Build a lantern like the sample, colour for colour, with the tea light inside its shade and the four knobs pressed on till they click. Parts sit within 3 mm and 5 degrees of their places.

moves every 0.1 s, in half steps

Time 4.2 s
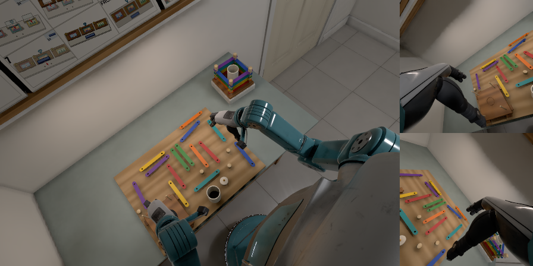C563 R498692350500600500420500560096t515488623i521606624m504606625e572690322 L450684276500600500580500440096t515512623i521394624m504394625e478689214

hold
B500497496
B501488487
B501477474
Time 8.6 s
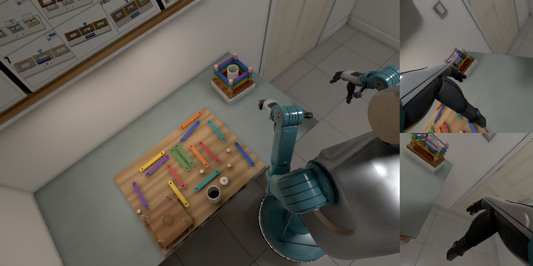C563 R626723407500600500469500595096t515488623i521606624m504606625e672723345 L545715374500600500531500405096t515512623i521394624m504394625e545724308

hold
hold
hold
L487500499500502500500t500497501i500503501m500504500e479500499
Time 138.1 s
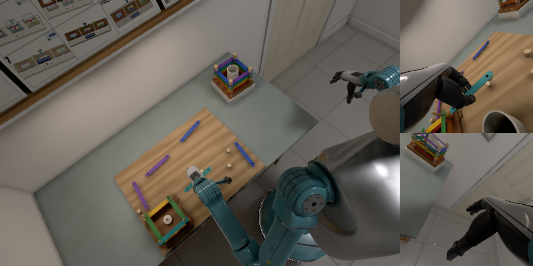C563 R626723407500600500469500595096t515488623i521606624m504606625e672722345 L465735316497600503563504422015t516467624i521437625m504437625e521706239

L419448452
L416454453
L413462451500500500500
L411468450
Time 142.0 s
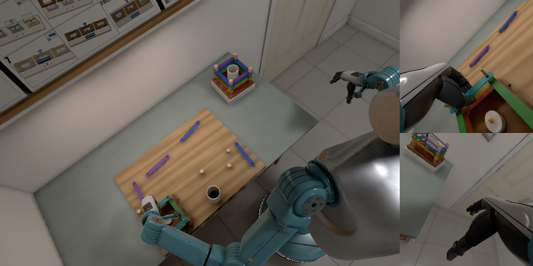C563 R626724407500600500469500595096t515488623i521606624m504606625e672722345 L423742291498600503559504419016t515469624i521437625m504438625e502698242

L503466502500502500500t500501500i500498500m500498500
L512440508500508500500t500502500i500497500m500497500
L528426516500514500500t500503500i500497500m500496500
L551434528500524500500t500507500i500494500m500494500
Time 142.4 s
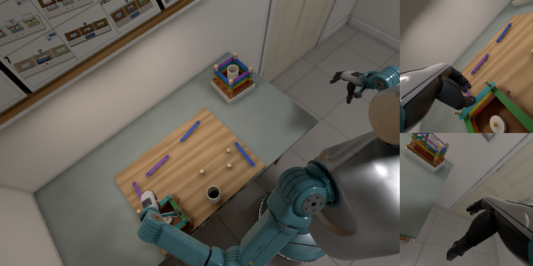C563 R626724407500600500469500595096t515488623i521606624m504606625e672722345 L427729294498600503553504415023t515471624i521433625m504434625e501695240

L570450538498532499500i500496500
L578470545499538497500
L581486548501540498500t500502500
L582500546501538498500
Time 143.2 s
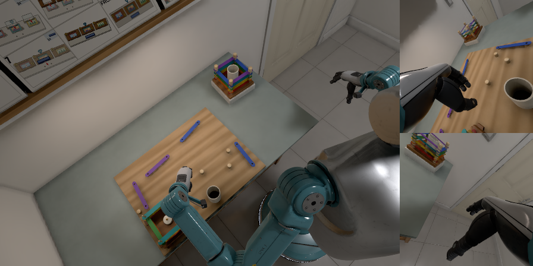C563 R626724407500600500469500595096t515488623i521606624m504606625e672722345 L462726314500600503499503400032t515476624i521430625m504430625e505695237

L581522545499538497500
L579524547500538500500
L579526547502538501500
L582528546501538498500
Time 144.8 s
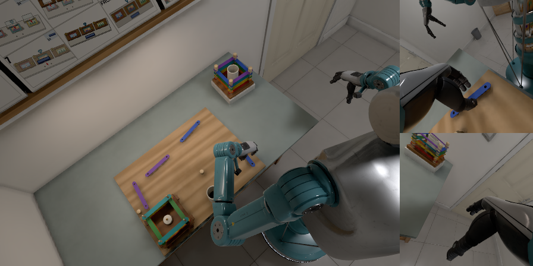C563 R626724407500600500469500595096t515488623i521606624m504606625e672722345 L522754348503600502415503447032t515476624i521430625m504430625e496707266

hold
hold
L500500500
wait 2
L491516513503500499500t500499500m500501500e509510508
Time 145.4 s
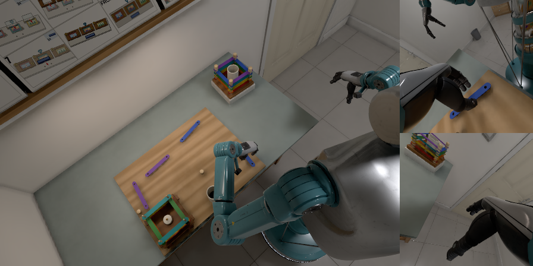C563 R626724407500600500469500595096t515488623i521606624m504606625e672722345 L523754348503600501415503447032t515476624i521430625m504430625e496708267

L483530522t500496499i500502499m500502499e511514519
L487526516t500498500i500502500m500502500
L496516507t500498500i500501500m500501500
L500508500t500498500i500501500
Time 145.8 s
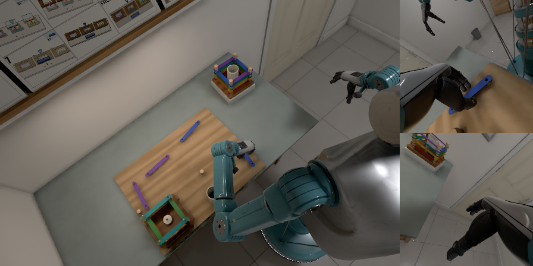C563 R626724407500600500469500595096t515488623i521606624m504606625e672722345 L520759351504600502415504447027t515474624i521432625m504432625e498710269

Lt500499500i500501500m500502500
L500500500t500498500m500501500
Lt500498500i500501500m500501500
Lt500498500i500503500m500503500
Lt500496500i500504500m500505500
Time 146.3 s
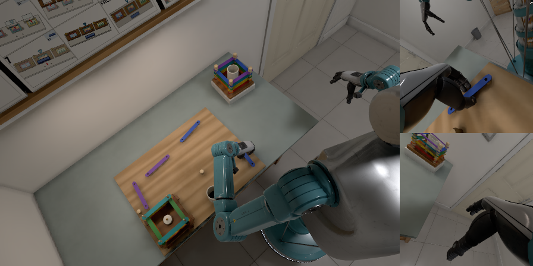C563 R626724407500600500469500595096t515488623i521606624m504606625e672722345 L520759351503600502415504447023t516471624i521433625m504433625e498710269

Lm500505500
Lt500497500i500504500m500505500
Lt499497500i500504500m500504500
Lt499501500i500504500m500500499
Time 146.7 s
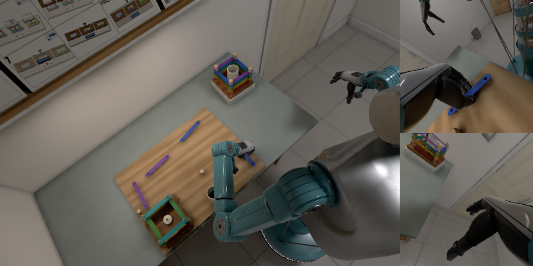C563 R626724407500600500469500595096t515488623i521606624m504606625e672722345 L520759351503600503415504447016t516469624i521438625m504439626e498710269

Lt500497499i500500499m500501499
Lt500496499
Lt500495499i500500499m500502500
Li500502500
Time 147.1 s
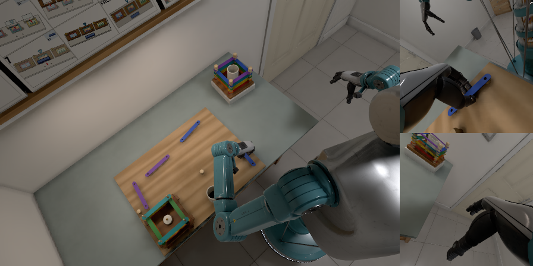C563 R626724407500600500469500595096t515488623i521606624m504606625e672722345 L520759351503600503415504447015t515468624i521437625m504438625e498710269

Lt500497499
hold
hold
L498486499
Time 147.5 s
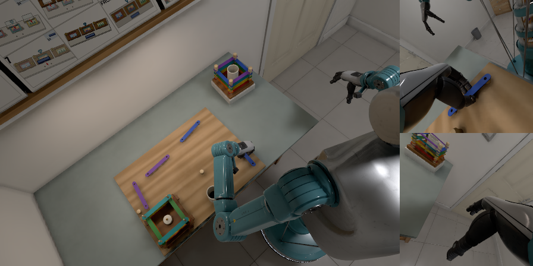C563 R626724407500600500469500595096t515488623i521606624m504606625e672722345 L520759351503600502415504447015t515468624i521438625m504439625e498710269

L495468497
L483448486
L468434472500498500500
L450432456
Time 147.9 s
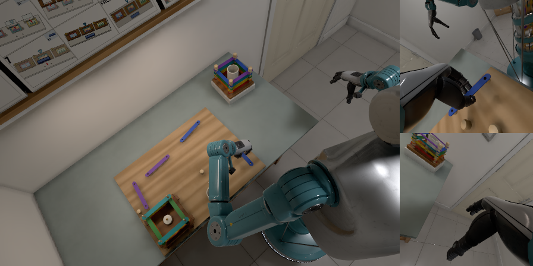C563 R626724407500600500469500595096t515488623i521606624m504606625e672722345 L515747347503600503416504446015t515468624i521438625m504439625e494705266

L436438444498496499500e476454449
L425448440e485456445
L421456435500496500500e494460446
L417462432499496502500e502466449
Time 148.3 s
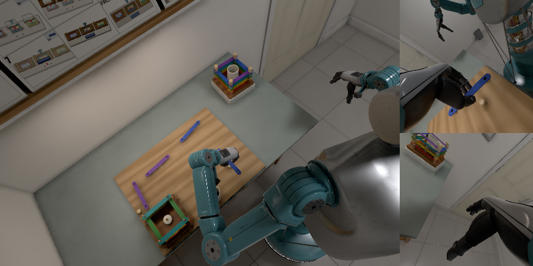C563 R626724407500600500469500595096t515488623i521606624m504606625e672722345 L499736333503600503417505444015t515468624i521438625m504439625e490695254

L416468431e507476459
L416472431498496499500
L415476429498496499500
L415478429497496501500
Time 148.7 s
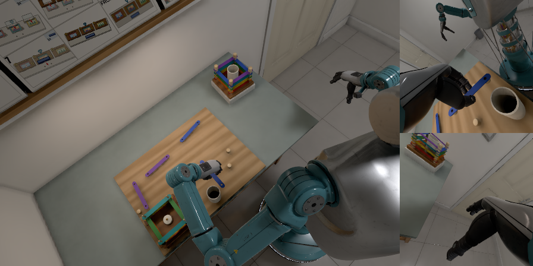C563 R626724407500600500469500595096t515488623i521606624m504606625e672722345 L481729318504600503419505442015t515468624i521438625m504439625e492691246

L415480429497496501500
L412484429499496502500
L412488426499496502500e488474492
L413490427497496501500e482456488
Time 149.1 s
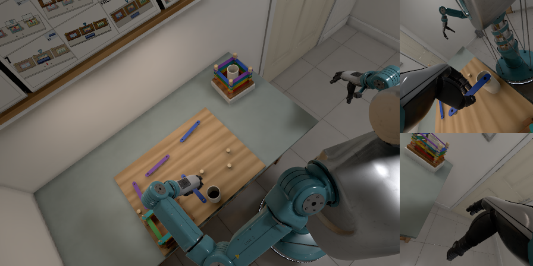C563 R626724407500600500469500595096t515488623i521606624m504606625e672722345 L463726303503600503421505439015t515468624i521438625m504439625e491687243

L415492429497496501500e474452495
L422496436e474452500
L435502446499498502500e475460505
L454506461e483476508
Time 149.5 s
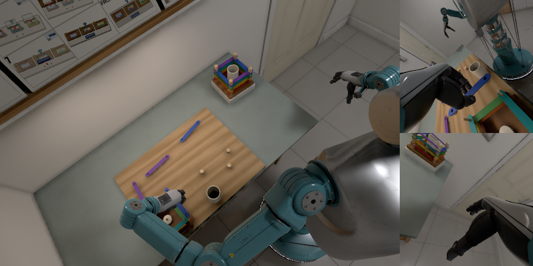C563 R626724407500600500469500595096t515488623i521606624m504606625e672722345 L448725291503600503422505438015t515468624i521438625m504439625e486677243

L471508474497498501500
L487508487
hold
hold
hold
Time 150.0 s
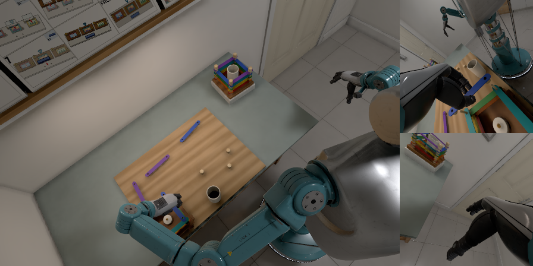C563 R626724407500600500469500595096t515488623i521606624m504606625e672722345 L445726288503600502422504437015t515468624i521438625m504439625e484676244

hold
L498512499503506502500
L499522497505512503500
L499522497
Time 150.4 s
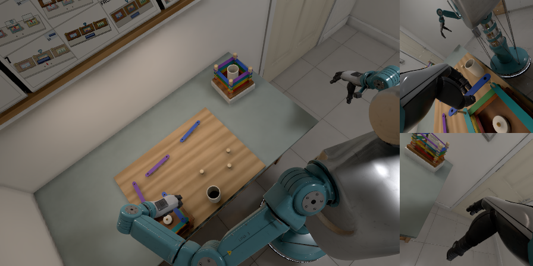C563 R626724407500600500469500595096t515488623i521606624m504606625e672722345 L445729288502600504419504441015t515468624i521438625m504439625e484676245

L500518500
L500516500
L500516500
L500510500
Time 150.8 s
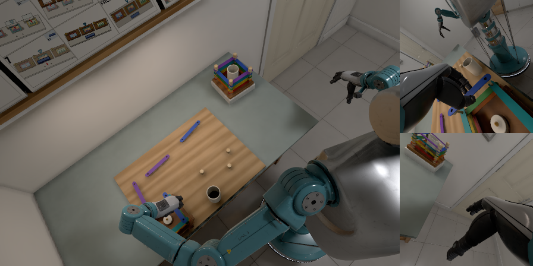C563 R626724407500600500469500595096t515488623i521606624m504606625e672722345 L445732288502600504419504442015t515468624i521438625m504439625e484677246

L500504500
hold
hold
L500510500499502502500
L500518500
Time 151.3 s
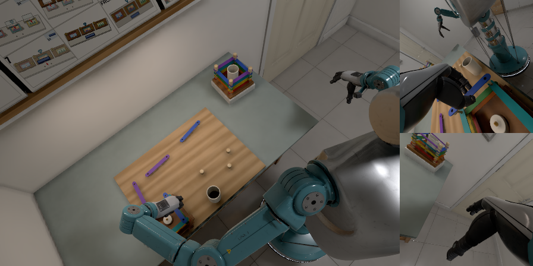C563 R626724407500600500469500595096t515488623i521606624m504606625e672722345 L445733288501600504419503442015t515468624i521438625m504439625e484678246

L500526500
L500528500
L500522500
L500512500
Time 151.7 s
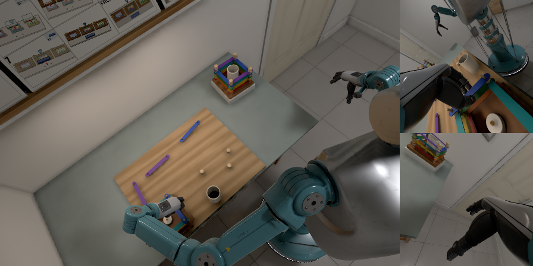C563 R626724407500600500469500595096t515488623i521606624m504606625e672722345 L445739288501600504418503442015t515468624i521438625m504439625e484679247

hold
L500502500
hold
hold
Lt501498500i500501500m500502499
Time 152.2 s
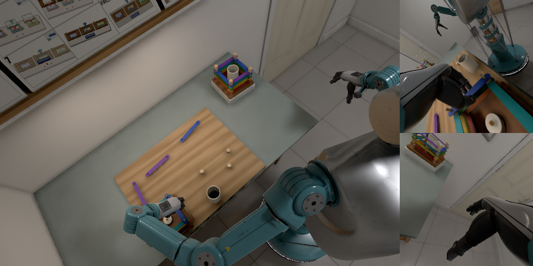C563 R626724407500600500469500595096t515488623i521606624m504606625e672722345 L445739288501600504418503442015t515468624i521438625m504439625e484679247

Lt500499500m500501500
L502486501t500501500i500499500m500499500
L502472508500496500500t500501500m500498500
L503468528501486498500t500502500i500498500m500497500e503492492
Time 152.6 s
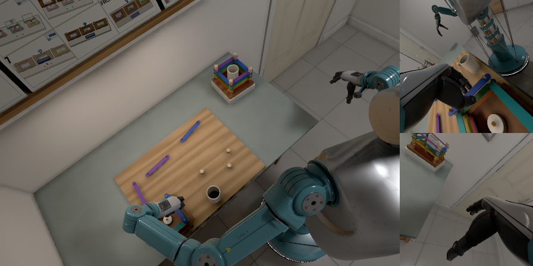C563 R626724407500600500469500595096t515488623i521606624m504606625e672722345 L445736289501600504419503441017t516470624i521437625m504438625e485679246

L506474549501474498500t500502500i500497500m500497500
L508484565500468500500t500505500i500494500m500493500
L509494570501464498500t500505500
L510500573503462499500i500496500m500495500
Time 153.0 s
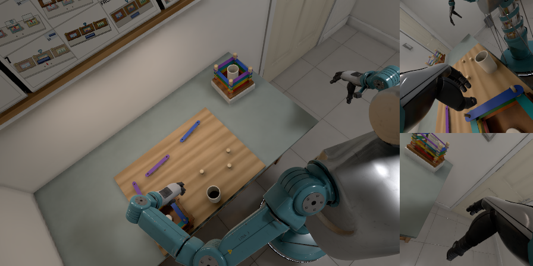C563 R626724407500600500469500595096t515488623i521606624m504606625e672722345 L447733302501600504434504425028t516474624i521432625m504431625e486680246

L509504575503462499500m500498500
L509506575501462498500t500501500e502510504
L509508575500462500500e500506504
L510512573502462501500e500508507
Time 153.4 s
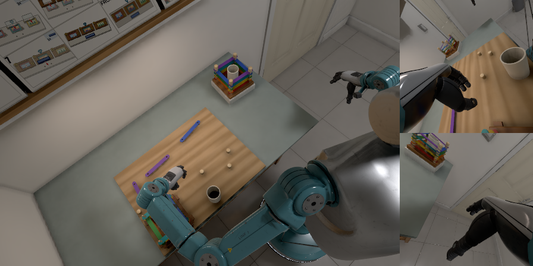C563 R626724407500600500469500595096t515488623i521606624m504606625e672722345 L449734318500600504458504409031t515476624i521430625m504430625e486683247

L510512573503462499500
L510512573503462499500
L509514575502462501500
L509516575502462501500
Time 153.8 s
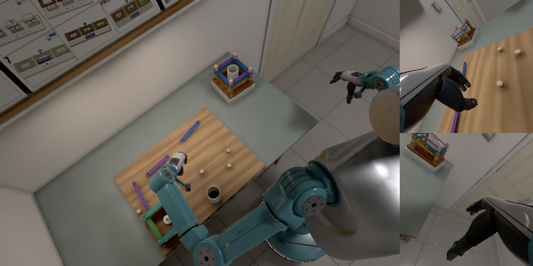C563 R626724407500600500469500595096t515488623i521606624m504606625e672722345 L451737334500600504485504401031t515476624i521430625m504430625e485684250

L509516575502462501500
L509516575502462501500
L509516575500464500500
L510518573501464498500
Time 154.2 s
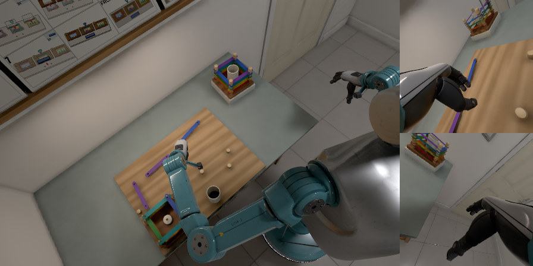C563 R626724407500600500469500595096t515488623i521606624m504606625e672722345 L453740350499600503513504401031t515476624i521430625m504430625e481684258

L507518574502462501500
L507520574502462501500
L509520575502462501500
L509522575500462500500
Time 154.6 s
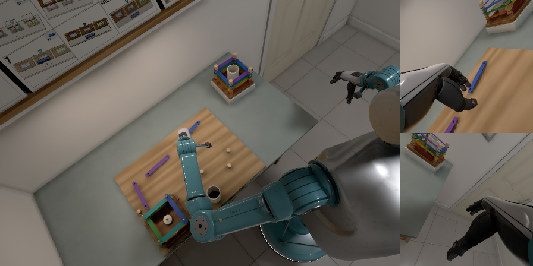C563 R626724407500600500469500595096t515488623i521606624m504606625e672722345 L455744365498600504540504409031t515476624i521430625m504430625e482694271

L509522575500462500500
L509524575499462502500
L508524572501462503500
L508524565501466503500
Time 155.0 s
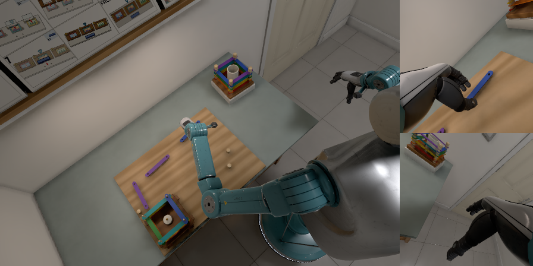C563 R626724407500600500469500595096t515488623i521606624m504606625e672722345 L457749382497600503564504424031t515476624i521430625m504430625e490705290

L509522553500472500500
L505520537500482500500
L502516523499488502500
L502510511
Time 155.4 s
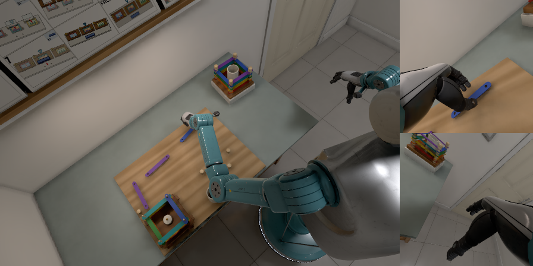C563 R626724407500600500469500595096t515488623i521606624m504606625e672722345 L458753390497600503576504435031t515476624i521430625m504430625e496708302

hold
hold
hold
hold
L489516488501500498500t500499500m500501500
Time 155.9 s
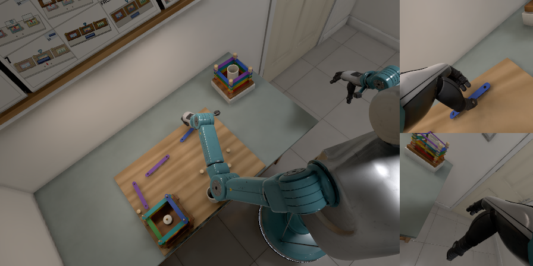C563 R626724407500600500469500595096t515488623i521606624m504606625e672722345 L458754391496600502576504435031t515476624i521430625m504430625e496708303

L479530477t500496499i500502499m500502499
L484530480t500498500i500502500m500503500
L494518494t500498500i500501500m500501500
L500508500t500498500i500501500
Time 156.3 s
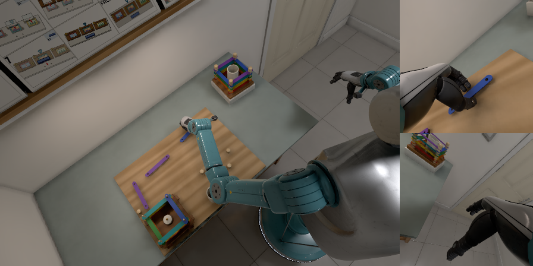C563 R626724407500600500469500595096t515488623i521606624m504606625e672722345 L455759388497600503576504435027t516474624i521432625m504432625e496709300

Lt500499500i500501500m500501500
Lt500499500
Lt500498500i500501500
Li500503500m500504500
Lt499496500i500504500m500505500
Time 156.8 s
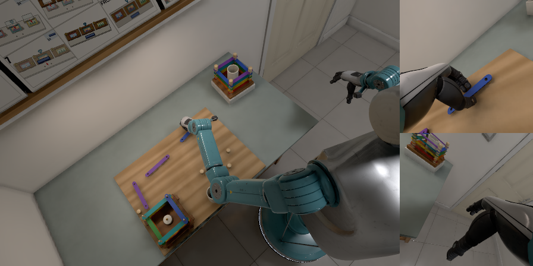C563 R626724407500600500469500595096t515488623i521606624m504606625e672722345 L455759388497600503576504435023t516471624i521433625m504434625e496709300

Lm500505500
Lt500497500i500504500m500505500
Lt500496500i500504500m500504500
Lt500501500i500504500m500500499
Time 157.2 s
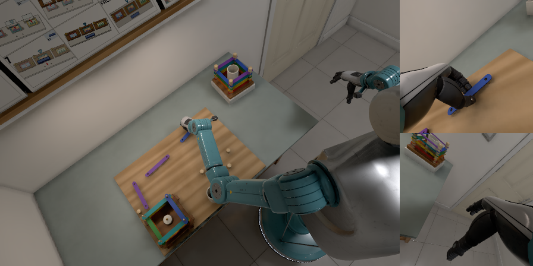C563 R626724407500600500469500595096t515488623i521606624m504606625e672722345 L455759388497600503576504435016t515469624i521438625m504439626e496709300

Lt500498499i500500499m500501499
Lt500496498i500500499
Lt500495499m500502500
Li500501500
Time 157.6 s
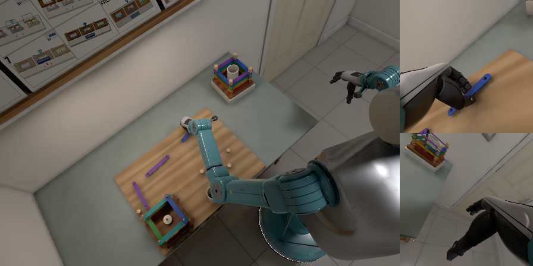C563 R626724407500600500469500595096t515488623i521606624m504606625e672722345 L455759388497600503576504435015t515468624i521437625m504439625e496709300

Lt500497500i500502500
hold
hold
L497488493500496500500
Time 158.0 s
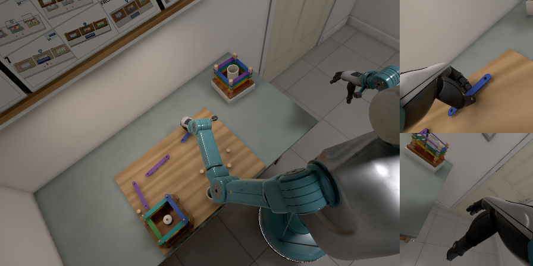C563 R626724407500600500469500595096t515488623i521606624m504606625e672722345 L455759388497600503576504435015t515468624i521438625m504439626e496709300

L495476482500492500500
L488466459500486500500
L481460438500480500500
L474454419500472500500
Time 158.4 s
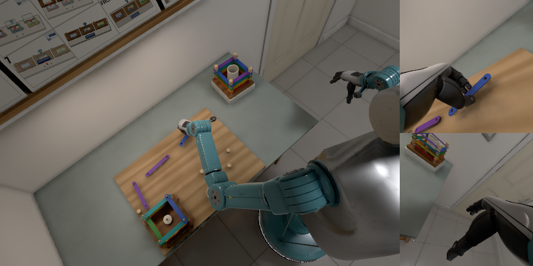C563 R626724407500600500469500595096t515488623i521606624m504606625e672722345 L453752379497600503582504443015t515468624i521438625m504439626e494708293

L470452409498468499500
L471452405498468499500
L469454404498466499500e485484438
L468456403498466499500
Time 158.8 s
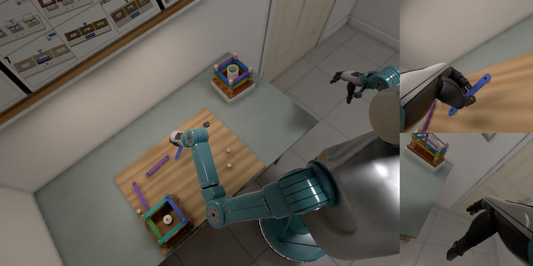C563 R626724407500600500469500595096t515488623i521606624m504606625e672722345 L446742359497600502593504464015t515468624i521438625m504439626e492706280

L468458403498466499500
L470458402500466500500
L470460399500466500500
L469462401497464501500
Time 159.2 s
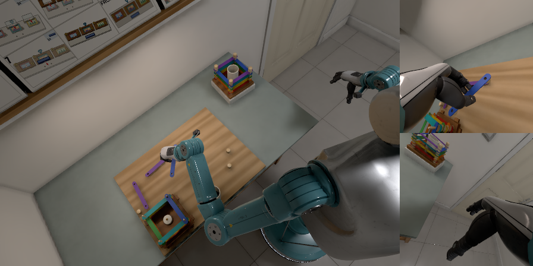C563 R626724407500600500469500595096t515488623i521606624m504606625e672722345 L440733338496600502599504489015t515468624i521438625m504439626e492704267

L469464401497464501500
L468464398498464499500
L468466398498464499500
L468470398498464499500e506490468
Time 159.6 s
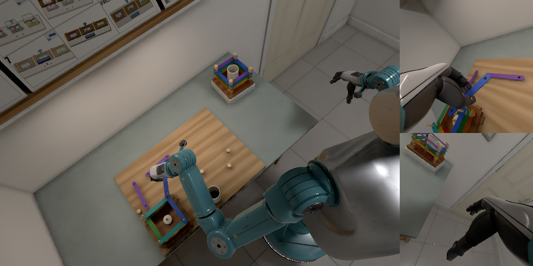C563 R626724407500600500469500595096t515488623i521606624m504606625e672722345 L433725316496600500599504515015t515468624i521438625m504439626e494702260

L466472397498464499500e506490468
L467474396498464499500e507492474
L467480396498464499500e507494478
L467488396499464502500e506494480
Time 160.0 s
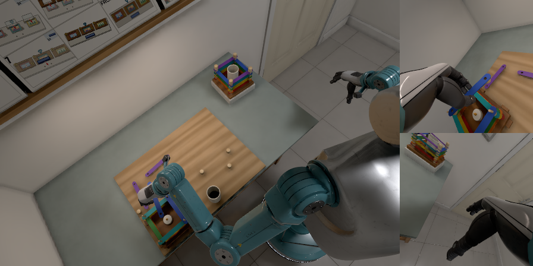C563 R626724407500600500469500595096t515488623i521606624m504606625e672722345 L426719294497600499591503540015t515468624i521438625m504439626e495701254

L467496396499464502500
L470512409497468501500
L477526428497474501500
L486534455500484500500
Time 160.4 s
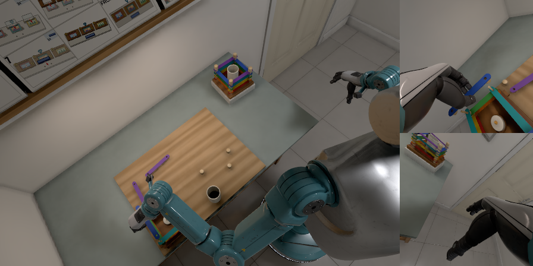C563 R626724407500600500469500595096t515488623i521606624m504606625e672722345 L420721275497600498579503561015t515468624i521438625m504439626e497701251

L494534480500494500500
L499520494
hold
hold
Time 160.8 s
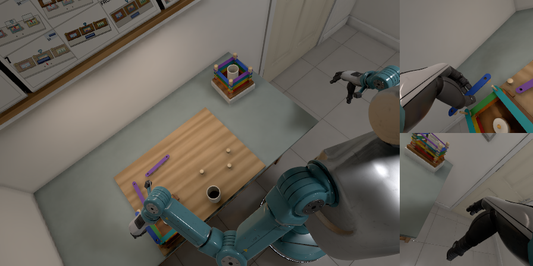C563 R626724407500600500469500595096t515488623i521606624m504606625e672722345 L419726272497600498578503563015t515468624i521438625m504439626e499702251

hold
hold
L502514501498506499500
L503524499497510498500
L503524499497508498500
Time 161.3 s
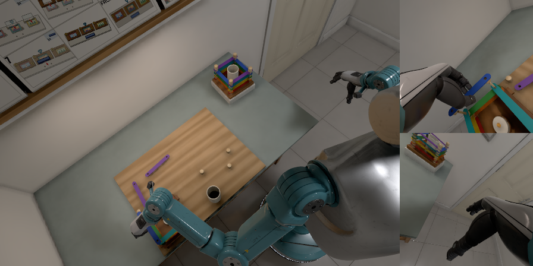C563 R626724407500600500469500595096t515488623i521606624m504606625e672722345 L420729272498600497581503559015t515468624i521438625m504439626e500702250

L500518500
L500516500
L500516500
L500510500
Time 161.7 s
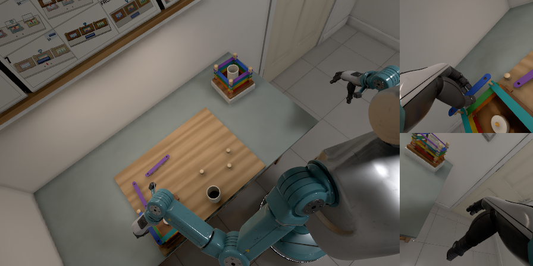C563 R626724407500600500469500595096t515488623i521606624m504606625e672722345 L420733272499600496581503559015t515468624i521438625m504439626e501703250

L500504500
hold
hold
L500508500
L500516500e502498497
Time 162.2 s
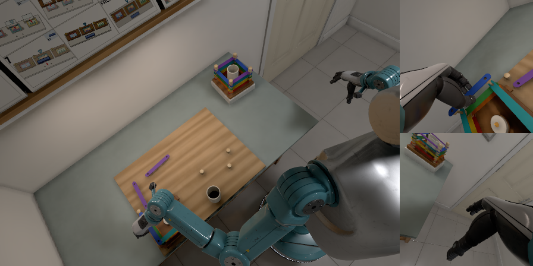C563 R626724407500600500469500595096t515488623i521606624m504606625e672722345 L420733272499600496581503559015t515468624i521438625m504439626e501704250

L500524500
L500528500
L500522500
L500512500
